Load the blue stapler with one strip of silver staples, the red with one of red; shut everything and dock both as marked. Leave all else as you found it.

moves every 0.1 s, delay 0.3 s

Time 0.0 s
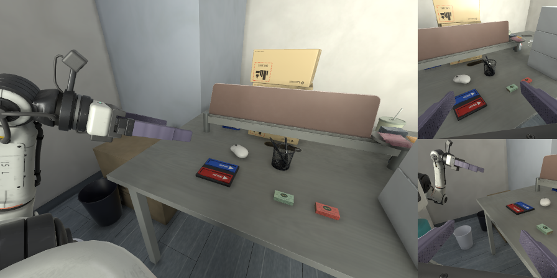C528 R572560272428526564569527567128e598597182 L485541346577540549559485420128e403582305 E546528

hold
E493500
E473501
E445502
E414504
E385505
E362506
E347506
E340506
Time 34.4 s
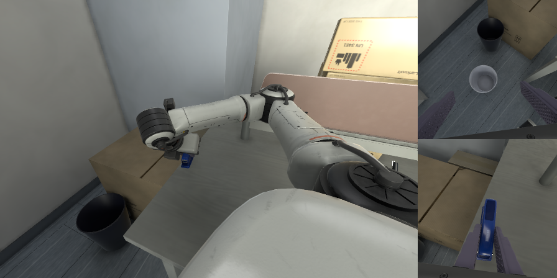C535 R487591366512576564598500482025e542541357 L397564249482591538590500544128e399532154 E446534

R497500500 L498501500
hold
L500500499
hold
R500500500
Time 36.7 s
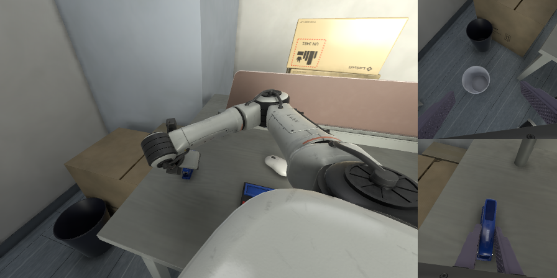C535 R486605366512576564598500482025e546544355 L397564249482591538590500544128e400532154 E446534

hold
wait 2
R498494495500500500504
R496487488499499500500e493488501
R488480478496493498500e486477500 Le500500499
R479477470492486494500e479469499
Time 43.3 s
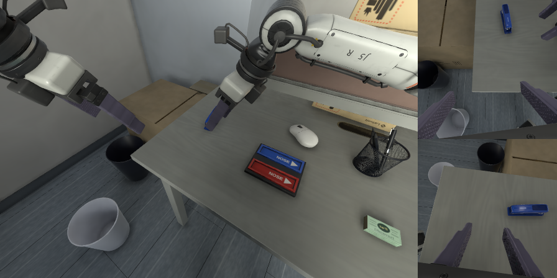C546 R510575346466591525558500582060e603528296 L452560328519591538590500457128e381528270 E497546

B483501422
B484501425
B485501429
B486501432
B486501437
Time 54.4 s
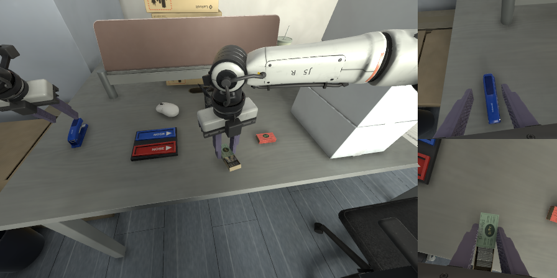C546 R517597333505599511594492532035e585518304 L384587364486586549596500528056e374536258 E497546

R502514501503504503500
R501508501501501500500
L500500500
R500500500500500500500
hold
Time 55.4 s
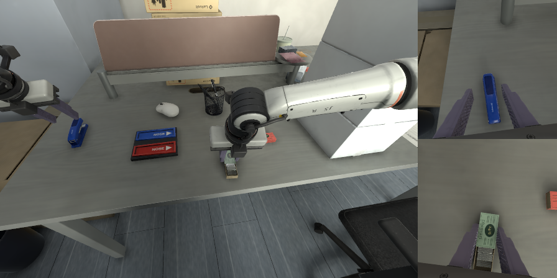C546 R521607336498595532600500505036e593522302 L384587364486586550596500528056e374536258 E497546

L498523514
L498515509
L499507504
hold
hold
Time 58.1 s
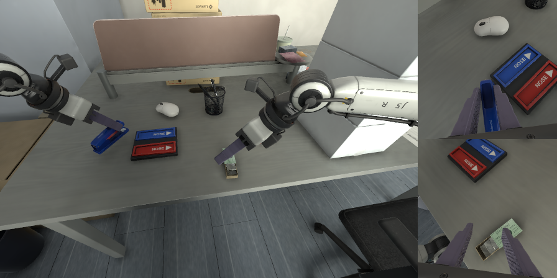C546 R516595330450586514563524574057e618531288 L429588355521586547590501457026e375537260 E497546

R494496494515478518500 L563502470500530499500e516500524
R494497495516481517500 L562501470500529500500
R495498497512487513500 L561502470500529500500
R497498498508492508500 L557502471499528500500
R499499499505496504500 L542511478499522499500
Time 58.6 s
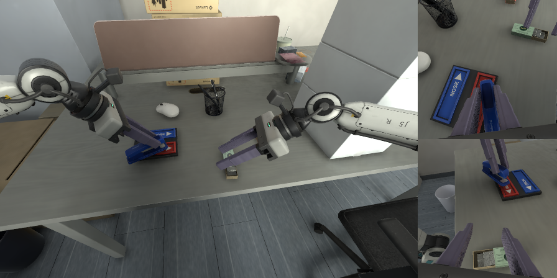C546 R512593326421561500510513599057e624545281 L468590338545586526548501412026e382539271 E497546

L526519486500514499500
L512520493
R499500499 L504516498500501500500
L500509500
hold
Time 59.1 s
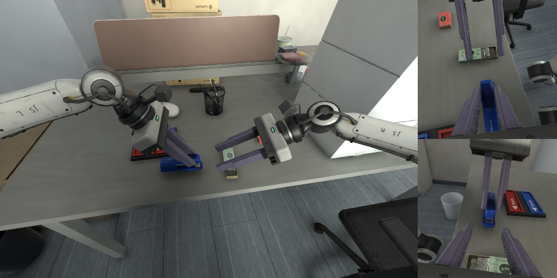C546 R511592325413550496495500600057e625551278 L494594325551586503506500400026e394542284 E497546

hold
hold
hold
R497503500
R492508499
R485516499
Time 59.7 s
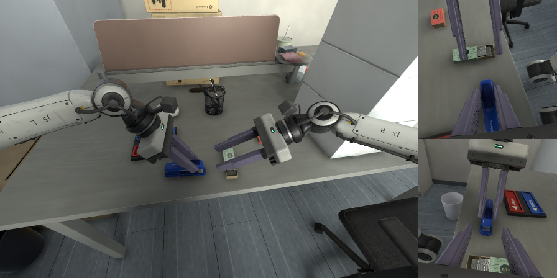C546 R510592325413550496495500600057e625551278 L495599324552586503505500400026e395544284 E497546

R479521499
R476521499
R477519498
R483513499
R489509500
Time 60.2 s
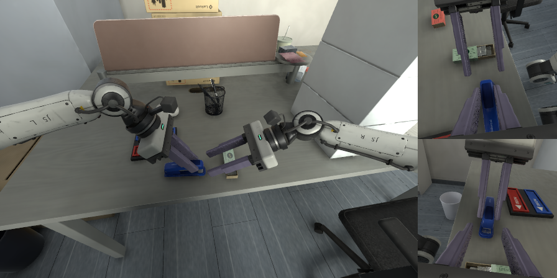C546 R503599325413550495495500600057e621554282 L495599324552586503505500400026e395544284 E497546

R494504500
hold
hold
R501500500500500500465
hold
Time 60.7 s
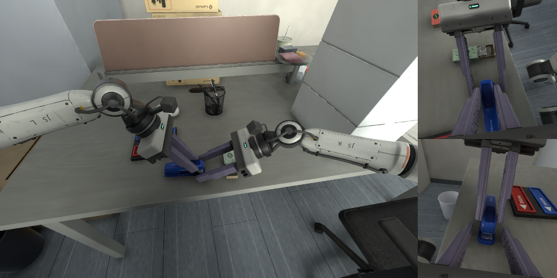C546 R496605324413550496495500600057e616558286 L495599324552586503505500400026e395544284 E497546

R500500500
hold
hold
hold
hold
hold
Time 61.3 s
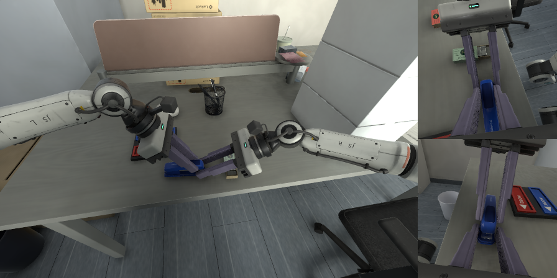C546 R496605324413550496495500600033e616558286 L495599324552586503505500400026e395544284 E497546

L500498500
L499496500500501499500
L499493500500501497500
L498492500500500497500
L497488500500500497500
L495485500500500496500
L492484500500500494500
L489483500500500492500
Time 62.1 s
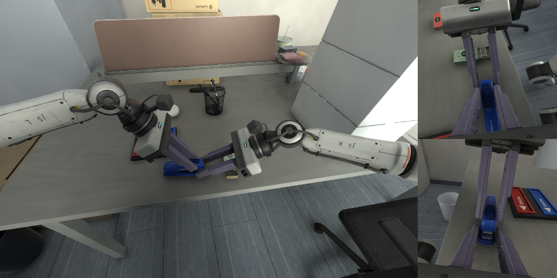C546 R496604324413549496495500600033e616558286 L494597324554584503505500400026e394545283 E497546

L484481499501500492500
L479481499501500491500
L475484499500500490500
L472488499500500490500
L470493499500500491500
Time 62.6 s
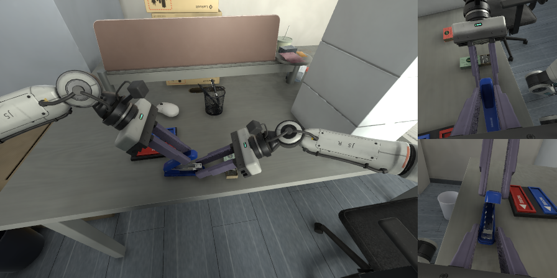C546 R496605324414550496495500600033e616557286 L489588324565576503505500400026e386545276 E497546

L469498499501500491500
L470504499501500491500
L471508500500500492500e490502478
L475512500500500493500e493501483
L480513500500500494500
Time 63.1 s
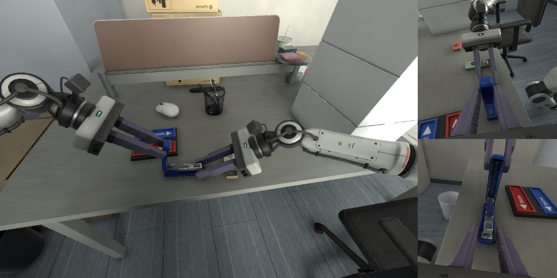C546 R496605324413550496495500600033e616558286 L475581323580560504504500400026e376548261 E497546

L485513500500500496500
L490512500500500498500
L496509500
hold
L501506501
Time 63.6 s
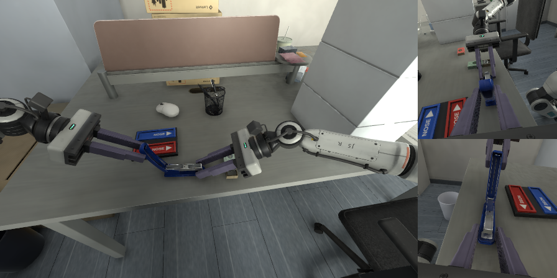C546 R496605324413550496495501600033e616558286 L463584323588547504504500400026e373550252 E497546

hold
R500499500500500500523
hold
hold
R500500500501499500500
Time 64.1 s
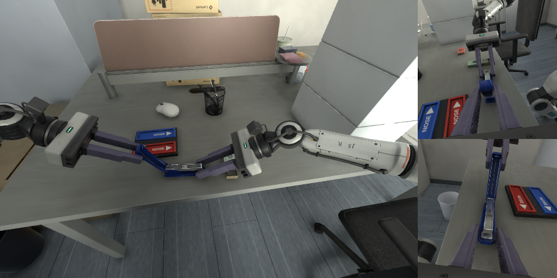C546 R496605324413550496495500600033e616558286 L461585323589546504504500400026e373550251 E497546

hold
hold
hold
hold
R504491501
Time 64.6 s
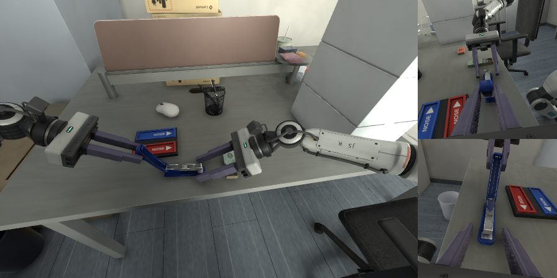C546 R496605324414550496495500600056e616558286 L461585323589546504504500400026e373550251 E497546

R508482501500500498500
R517476500500500490500
R524475498499499480500
R526485498499499472500
R525498498500499467500e481451520 Le500501500
R525503497500498464500
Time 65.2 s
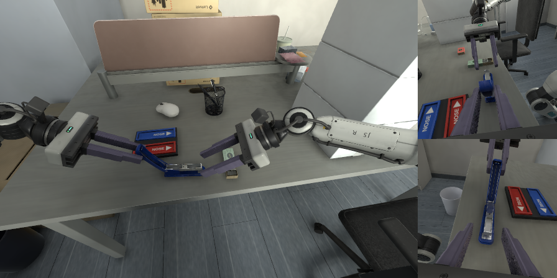C546 R501597324419558495495500600056e618551286 L461585323589546504504500400026e373550251 E497546

R525503497499498464500
R524503498499499466500
R523503498500499468500
R517502499500499475500
R510501499500499484500
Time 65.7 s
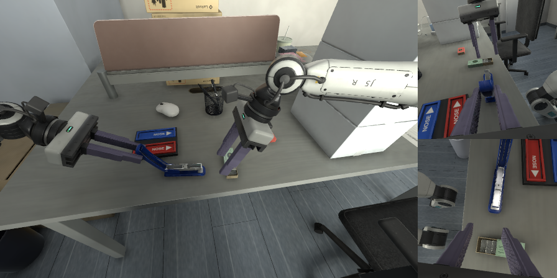C546 R514595323462592493494504600056e607527296 L461585323589546504504500400026e373550251 E497546

R505501499
R502501500500500498500
hold
hold
R499501502502500500460
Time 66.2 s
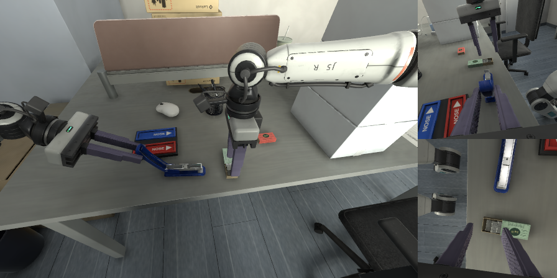C546 R522595322500600493495507600056e592518302 L461585323589546504504500400026e373550251 E497546

R499503504504500501460
R500506508508500501460
R501509512513500501500
R500510515516500501467e503494497
R499511515516500501500
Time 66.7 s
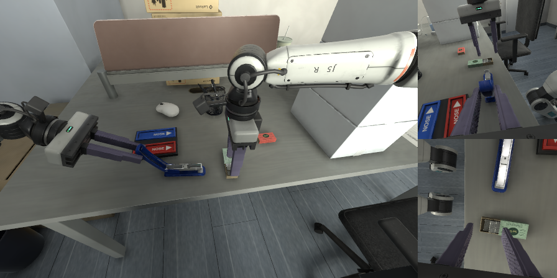C546 R522596323500600498495502600056e592518302 L461585323589546504504500400026e373550251 E497546

R499510511512500501500
R500508506507500500500
R500507503
R500506501
R500503499
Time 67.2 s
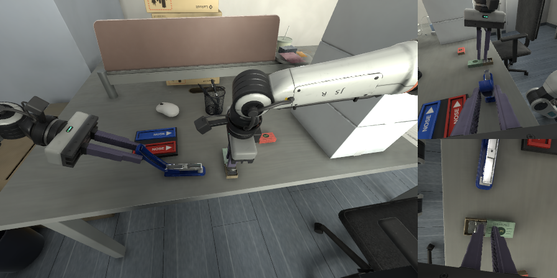C546 R521602330499597523495477597015e594516301 L461585323589546504504500400026e373550251 E497546

R501501496
R501501495
R501501496
hold
hold
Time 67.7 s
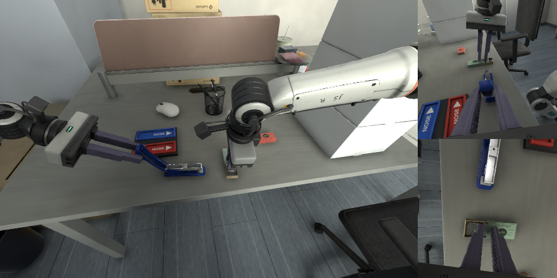C546 R521603329499597524495476597015e593517301 L461585323589546504504500400026e373550251 E497546

R500499500
R500497499
R500497496499500500500
R500498493497500500500
R500499491497500500500
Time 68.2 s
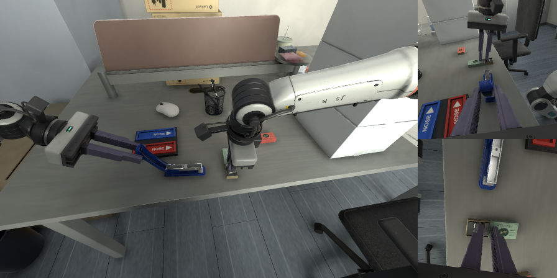C546 R522603328499597524495476597015e594517301 L461585323589546504504500400026e373550251 E497546

R500500490497500500500
hold
R501501498
R501501500499500500500
hold
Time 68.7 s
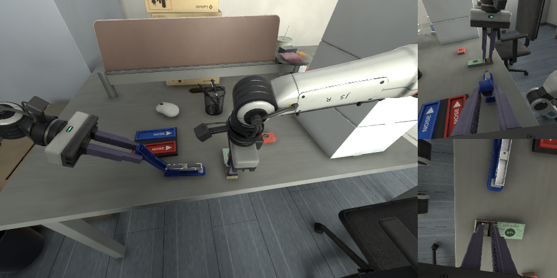C546 R522602324499598520495480598015e594516301 L461585323589546504504500400026e373550251 E497546

hold
R500503500501500500500
R500505500
R500505499501500500500
hold
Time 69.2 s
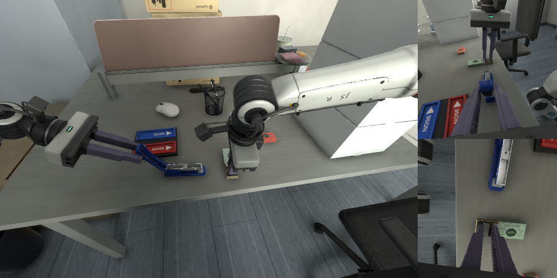C546 R522602324499598519495481598015e594517301 L461585323589546504504500400026e373550251 E497546

R500502499
R500503500
R500503501
R500503501
hold
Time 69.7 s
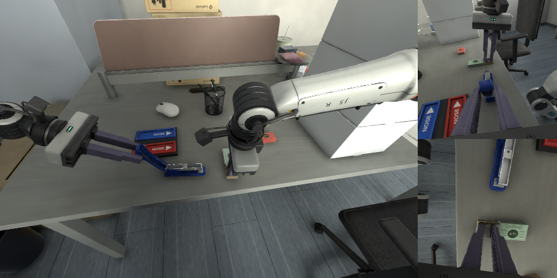C546 R522604323499598520495480598015e594517301 L461585323589546504504500400026e373550251 E497546

hold
R500501501500500500497
hold
hold
hold
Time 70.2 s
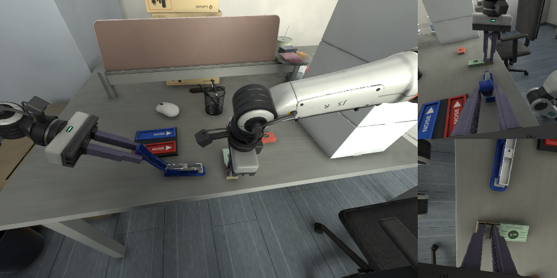C546 R522605323499598520495480598015e594518301 L461585323589546504504500400026e373550251 E497546

R500501500500500500497
hold
hold
R500495499500500500496
R499487498500500500508
R493476500
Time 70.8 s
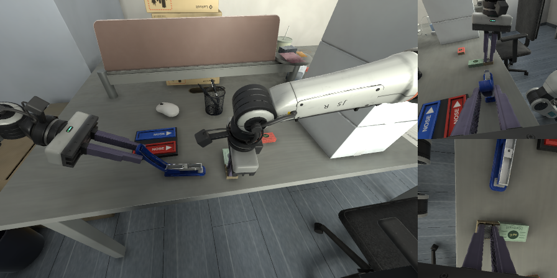C546 R522605323499598520495480598012e594518301 L461585323589546504504500400026e373550251 E497546

R484471501499500500500
R466478502497500500500e469487507
R451490503496500500500
R446497504496500500500
R452501504497500500500
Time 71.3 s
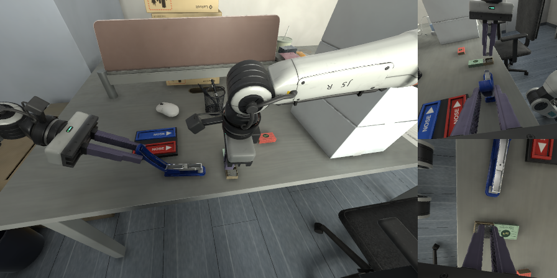C546 R518596323499598520495480598012e592514301 L461585323589546504504500400026e373550251 E497546

R470507503
R488513501500500501500
R498510501
hold
hold
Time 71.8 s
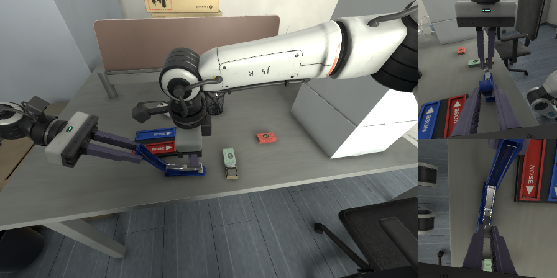C546 R494595325500599514495486599013e568514306 L461585323589546504504500400026e373550251 E497546

hold
R501504501
R501507501500501500500
R500507501
R500505500
hold
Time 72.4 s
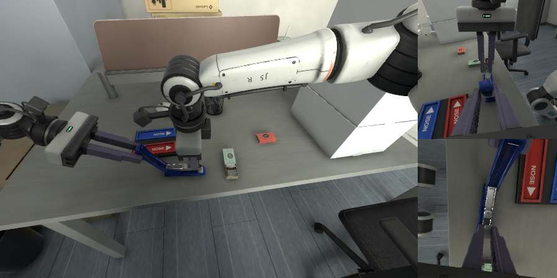C546 R494597325499599514495486599013e568516306 L461585323589546504504500400026e373550251 E497546

R500502499
R500502498498500500500
R500502497497500500500
R500501499493500499500
R500501500491500499500
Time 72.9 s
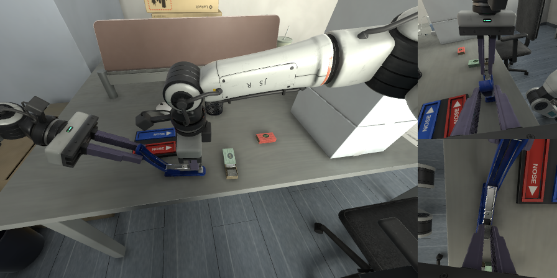C546 R494599325499599514496486599013e568517307 L461585323589546504504500400026e373550251 E497546

R500501500493500500500
hold
hold
R500501500500500500540
R500501500500500500540
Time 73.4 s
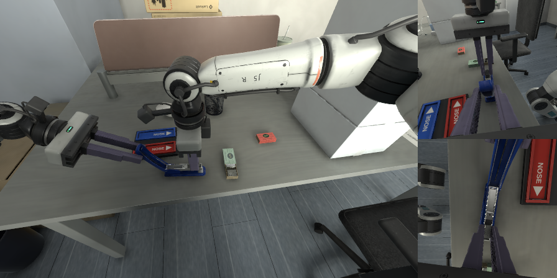C546 R494600324500600504496496600012e567520307 L461585323589546504504500400026e373550251 E497546

R500501500500500500540
R500500500500500500540
R500500500500500500535
R500500500
hold
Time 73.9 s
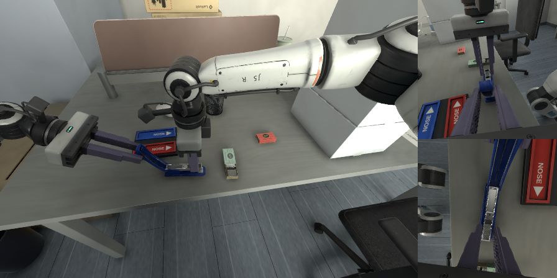C546 R494600324500600503496497600021e567520307 L461585323589546504504501400026e373550251 E497546

hold
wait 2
R501500501500500504500
R501501501499500509500
R501501500498499517500
R501501500498499525500
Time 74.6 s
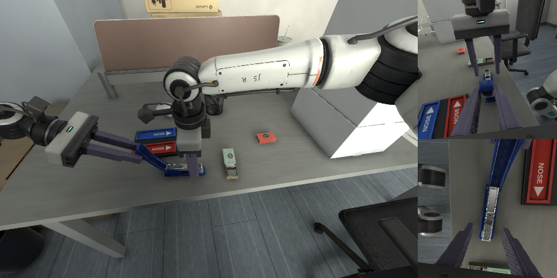C546 R494600324499600503496496600056e567520307 L461585323589546504504500400026e373550251 E497546

R502501501498499529500e564528487
R501502500497499531500
R501504500497499532500
R502506500497499532500
R502507500497499530500
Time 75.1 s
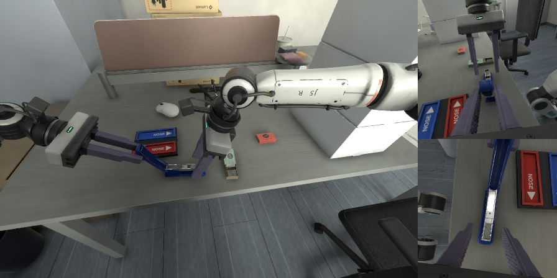C546 R495600324465594501496498600056e591529304 L461585323589546504504500400026e373550251 E497546

R502508501498500527500
R502507502499500520500
R502505501500500513500
R500502500500500506500
R500501500500500502500
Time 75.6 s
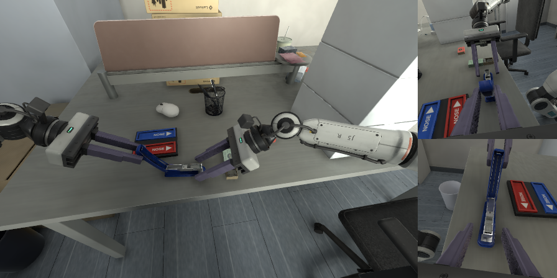C546 R496604324418557496495500600056e614553289 L461585323589546504504500400026e373550251 E497546

hold
hold
R500500500500500500466
hold
hold
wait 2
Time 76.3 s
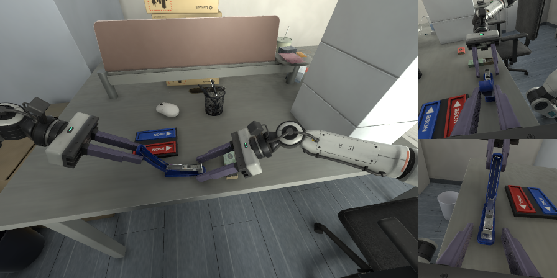C546 R496605324413550496495500600056e616560285 L461585323589546504504500400026e373550251 E497546

hold
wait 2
L505502500500500502500
L509499500500500504500
L514496500499500506500
L519494501499500507500
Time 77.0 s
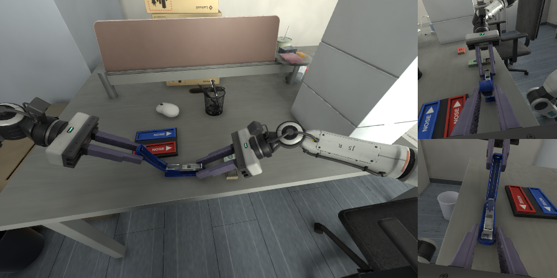C546 R496605324413550496495500600033e616560285 L461585323589546504504500400026e373550251 E497546

L525495501499500509500
L529496501499500510500
L531500501499500510500
L531503501499500510500
L530508501499500510500
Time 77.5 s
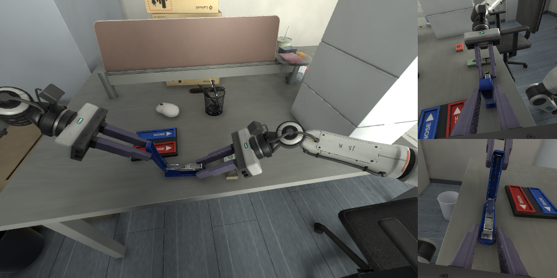C546 R496605324413550496495500600033e616560285 L467583323584555504504500400026e374548257 E497546

L529511501500500510500
L526515501500500509500
L522518501500500508500
L517519501499500508500
L513517501499500507500
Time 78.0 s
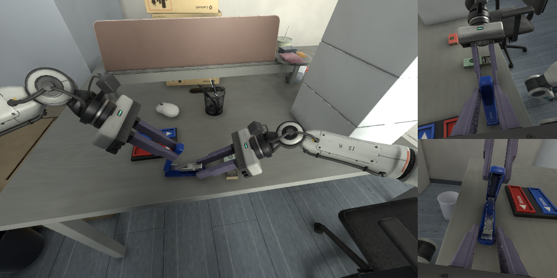C546 R496605324413550496495500600033e616560285 L485585324569573503505500400026e383545272 E497546

L509516501500500505500
L507514500500500504500
L505513500500500504500e508496508
L504512500500500503500e508498507
L502511500500500502500
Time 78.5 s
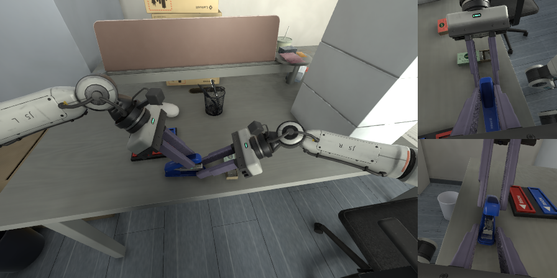C546 R497605324413550496495500600033e616560285 L493594324557582503505500400026e392545282 E497546

L502510500
L501508500
hold
L500499500
L500497500
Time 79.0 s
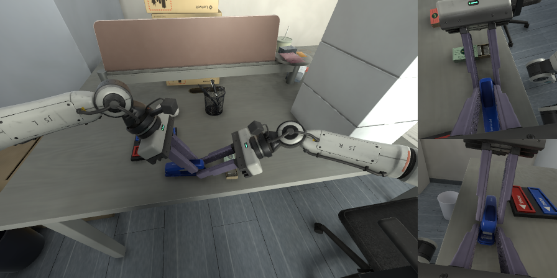C546 R497605324413550496495499600033e616560285 L494600324551586503504500400026e395545285 E497546

hold
hold
R499501500
hold
R499501500500500499523
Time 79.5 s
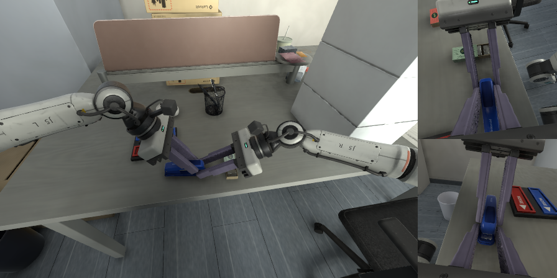C546 R496604324413550496495500600033e616560285 L495600324552585502504500400026e395545284 E497546

hold
hold
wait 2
R500500501500500500500
R501500500
hold
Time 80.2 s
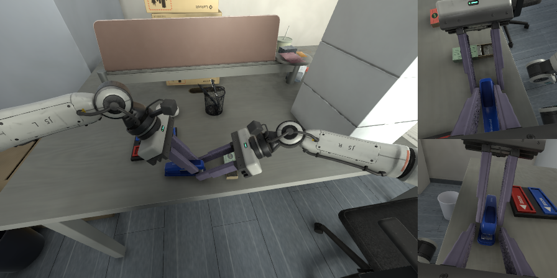C546 R496605324414550496495500600055e616560285 L495600324552585502504500400026e395545284 E497546

hold
hold
R505492500500500500540
R511483501500500498540 L500498500
R519477503500500490540 L500492500
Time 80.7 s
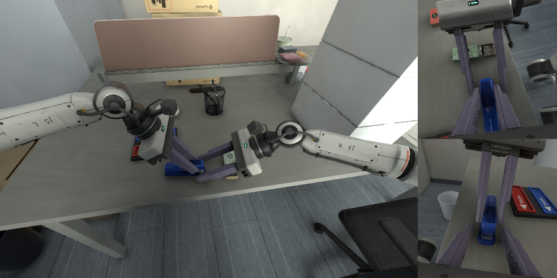C546 R496605324413550496495500600056e616560285 L495600324552585503504500400026e395545284 E497546

R525476504501499480540e502456511 L499484501
R524484505501499471540e490449520 L494473507500499501500
R520495506501500466535 L487466515
R518500507502500464500 L478473528500498501500
R517500507502500464500 L468485539499496501500
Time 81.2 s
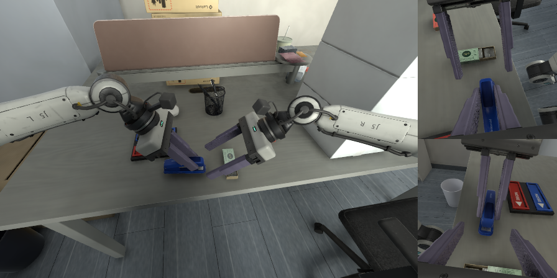C546 R504596325422562496495500600090e619548286 L495597324552585503505500400026e395543285 E497546

R517500507502500464500 L464492544499496502500
R518500507502500465500 L464493545500496502500
R518499506502500466500 L464493545501496502500
R516499506502500468500e441477512 L465495543501496502500
R511499504502500476500 L470504537501497502500
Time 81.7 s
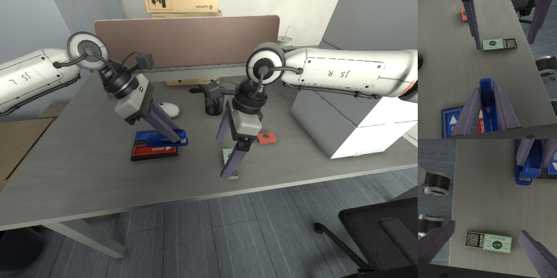C546 R514594329476597498495500600125e599526300 L481585341550587504510499400026e395538285 E497546

R507499502501500485500 L477513529501498501500
R504500501500500492500 L488518516500498501500
L496517505
L500510500
hold
